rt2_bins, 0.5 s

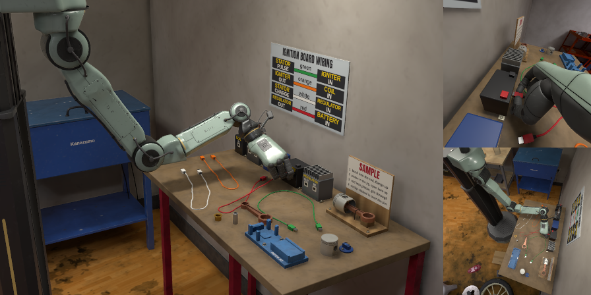R 740 46 28, 42 7 -91, 21 -98 2, 0, tips 21 44 127, 24 70 131, 8 55 76, -13 52 67. Base. Camera 217 -1505 734, 18 92 -35, 98 -19 0

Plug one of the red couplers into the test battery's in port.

0 125 126 128 128 128 128 255 124 112 137 124 144 139 128 128 128 128 128 128 128 128 128
